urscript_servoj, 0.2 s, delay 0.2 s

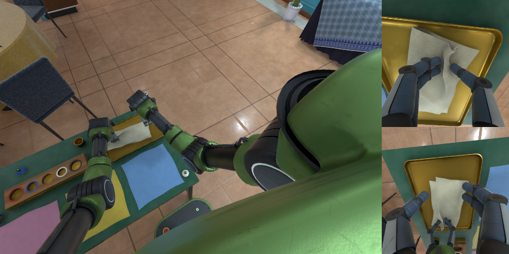R joints -14 23 75 -12 -59 -163, 662 -92 107, 0 -1 -100, -100 1 0, 64, tips 0 -41 145, 12 40 147, -12 40 147. L joints -12 32 46 -11 -39 -162, 696 101 22, -1 0 -100, 100 -1 -1, 16, tips 0 17 145, 12 -16 147, -12 -16 146. Torso joints 713. Base. Head -32 60. Camera 92 -35 902, 42 -27 -87, -53 -85 0
servoj([-0.2522, 0.3973, 1.3078, -0.2021, -1.0282, -2.8371]) # right
rq_move(125) # right
set_thumb([0.000, -0.041, 0.145]) # right
set_index([0.012, 0.040, 0.147]) # right
set_middle([-0.012, 0.040, 0.147]) # right
servoj([-0.2150, 0.5573, 0.8018, -0.2002, -0.6888, -2.8299]) # left
rq_move(222) # left
set_thumb([0.000, 0.017, 0.145]) # left
set_index([0.012, -0.016, 0.147]) # left
set_middle([-0.012, -0.016, 0.146]) # left
set_torso([0.713])
set_base([0.000, 0.000, 0.0000])
set_head([-0.5589, 1.0469])

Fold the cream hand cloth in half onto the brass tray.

servoj([-0.2518, 0.4002, 1.3027, -0.2018, -1.0267, -2.8372]) # right
rq_move(124) # right
set_thumb([0.000, -0.042, 0.145]) # right
set_index([0.012, 0.041, 0.147]) # right
servoj([-0.2149, 0.5668, 0.7703, -0.2053, -0.6679, -2.8233]) # left
rq_move(217) # left
set_thumb([0.000, 0.018, 0.145]) # left
set_middle([-0.012, -0.017, 0.147]) # left
set_head([-0.5569, 1.0472])
